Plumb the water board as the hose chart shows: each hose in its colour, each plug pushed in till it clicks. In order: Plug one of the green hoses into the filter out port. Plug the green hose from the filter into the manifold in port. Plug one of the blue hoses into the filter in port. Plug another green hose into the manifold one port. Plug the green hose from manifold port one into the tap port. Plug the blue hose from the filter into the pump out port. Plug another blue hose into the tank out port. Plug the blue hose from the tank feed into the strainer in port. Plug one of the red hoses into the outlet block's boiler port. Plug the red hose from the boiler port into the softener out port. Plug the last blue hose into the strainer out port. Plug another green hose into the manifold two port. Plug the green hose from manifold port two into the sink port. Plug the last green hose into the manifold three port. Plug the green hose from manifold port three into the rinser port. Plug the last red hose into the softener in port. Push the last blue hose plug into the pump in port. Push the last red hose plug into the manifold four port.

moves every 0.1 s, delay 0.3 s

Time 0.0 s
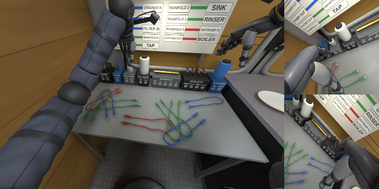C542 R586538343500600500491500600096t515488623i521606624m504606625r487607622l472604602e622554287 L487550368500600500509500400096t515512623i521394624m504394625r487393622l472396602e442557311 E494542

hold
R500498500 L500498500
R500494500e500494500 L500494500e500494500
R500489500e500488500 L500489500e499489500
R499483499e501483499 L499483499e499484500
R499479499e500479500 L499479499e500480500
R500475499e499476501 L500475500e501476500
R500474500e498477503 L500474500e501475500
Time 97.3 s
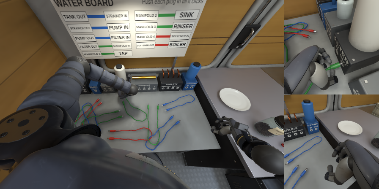C555 R593626289465586536572500569014t517526607i517567607m506544574r490540566l478539560e630566186 L464667372511586550599486504010t518471606i518434608m506457571r490460562l479461558e428571337 E525554

Lr500500502
Lt500495500i500504500r500500502
Li500505500
Li500505500
Li501505500
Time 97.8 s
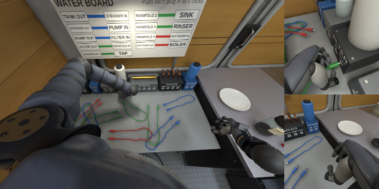C555 R593626289465587536572500569014t517526607i517567607m506544574r490540566l478539560e630566186 L464669373511586550599485504013t518473607i518432608m506457574r490460565l478461559e429572337 E525554

Li501505500
Lt500499500i501505500
Lt500497500i500500499
Lt500500499i500501499
L500501500t500496497i500506497m500500499r500500499l501500499
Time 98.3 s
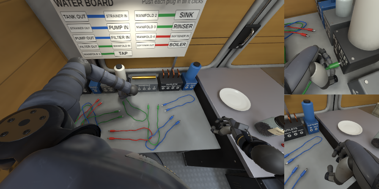C555 R593626289465587536572500569014t517526607i517567607m506544574r490540566l478539560e630566186 L464669373511586550599486504004t518468607i518440608m506457574r490460566l478461559e429572337 E525554

Lt501492495i502511495m500500497r500500497l501500497
Lt501488494i502513493m500500497
Lm500500497r500500497l501500497
Lt501488494i503513493m500500497r500500497
Lm500500497l500500498
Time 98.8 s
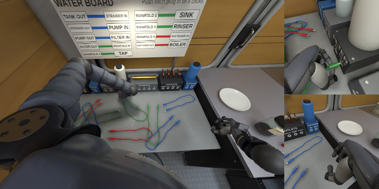C555 R593626289465587536572500569014t517526607i517567607m506544574r490540566l478539560e630566186 L464669373511586550599485504002t518466606i518442607m506457572r490460564l479461557e429572337 E525554

Lm500500497r500500497l500500498
Lm500500497l500500498
Lm500500497r500499497l500499498
Lt501486492i503515491
L500499502501502500500t503480488i505521486m500499498l500499499
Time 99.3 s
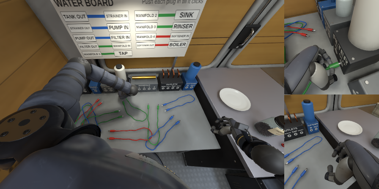C555 R593626289465587536572500569014t517526607i517567607m506544574r490540566l478539560e630566186 L464669373511586550599485504002t518466606i518442608m506457567r490460560l479461554e429572337 E525554

L499499504501503500500t503479487i505521485r500499499l500499499
L499498507t503478486i505522484
L500498509500501500500t502483490i504518489
L501499506t501494497i501507497
L500500502t501501500i500499500r500501500l500501501
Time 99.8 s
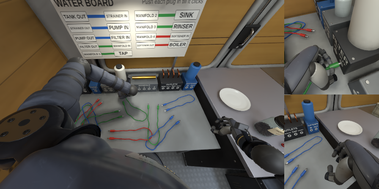C555 R593626289465586536572500569014t517526607i517567607m506544574r490540566l478539560e630566186 L463669374512585550599485501002t518466606i518442608m506456564r490459557l478459552e429572337 E525554

L501500494501499500500t501503501i500498500e502498501
L501500488500497500500
L501500490t500501500
Li500499499m500500501r500500501
L500499499t500499500m500501505r500500503l501500502
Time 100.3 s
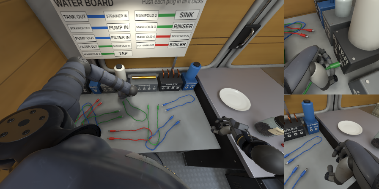C555 R593626289465587536572500569014t517526607i517567607m506544574r490540566l478539560e630566185 L464669372512585551599485502005t518468607i518440609m506456564r490459557l478460552e429571336 E525554

Lt499496500i500505500m500501511r500500509l501501507
Lt499495500i500505500m500500509
L500500501i501505500
Li500501500
Lt502494496i502508496m500500499r500500499l500500499
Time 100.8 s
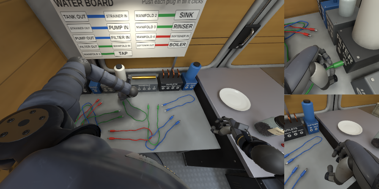C555 R593627289465587536572500569014t517526607i517567607m506544574r490540566l478539560e630566186 L464668370511586551599485503002t517466607i518442608m506457572r490460563l479461557e429571337 E525554

Lt502486490i503516489m500500497r500500497l500500497
Lt504480485i505521483
Lt503479486i504522484m500500497r500500497l501499497
L500500503m500500497r500500497
L500499507m500500497l501499498
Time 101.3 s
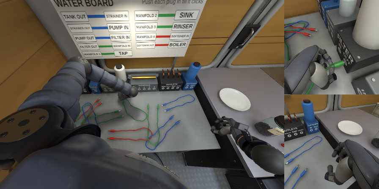C555 R593626289465586536572500569014t517526607i517567607m506544574r490540566l478539560e630566186 L464669370511586551599485504000t518462605i519444608m506456572r490460564l479461557e429571337 E525554

L500499511t503479486i505522484m500500497r500500497l500500498
L501498515m500500497l500500498
L501498518m500500497r500500497l500500498
hold
L501499514t503478485i505523483m500500497r499499498l500499498
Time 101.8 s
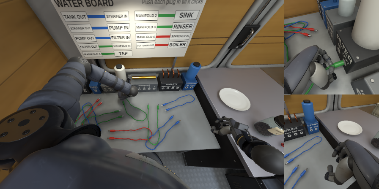C555 R593626289465586537572500569014t517526607i517567607m506544574r490540566l478539560e630566186 L464669372511586550599485504000t518462605i519445608m507456567r491460559l479460553e429571338 E525554

L501500507
R500501503 L501500500
L501500498m500499499r500499499l500499500
hold
R500500499 L500500499
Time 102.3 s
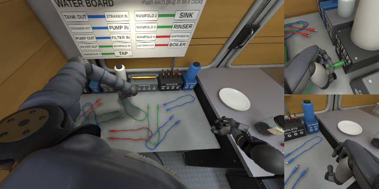C555 R593626289465586537572500569014t517526607i517567607m506544574r490540566l478539560e630566186 L464668372511586551599485504000t518462606i519445609m507456563r490459557l479459551e429571337 E525554

Lt503478484r500498499
Lr500499500
Lt502484491i504516488m500500503r500500502l500501501
Lt501498497i501502496m500501506r500501503l501501503
Lt500508501i499491498m500501510r500502507l501502507
